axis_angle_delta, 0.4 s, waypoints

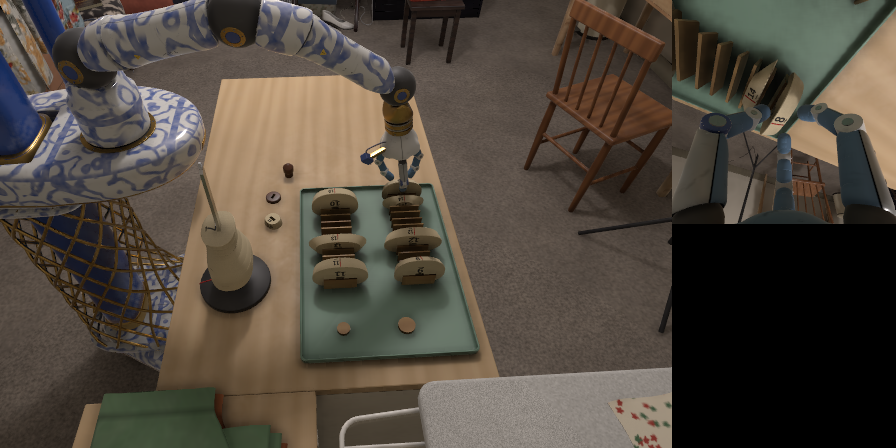R 693 -73 72, 14 0 -99, 3 100 0, 37, tips 0 -27 147, 22 13 146, -23 14 147. Base. Camera 475 -846 803, 5 66 -75, 100 -8 0

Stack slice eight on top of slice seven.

position: -0.1 0.0 -0.3; rotation: -0.77 -0.64 0.02 0.1; gripper: 3.0; thumb: 0.0 0.6 0.0; index: -0.4 -0.3 0.1; middle: 0.5 -0.3 0.0
base: 0.0 0.0 0.0
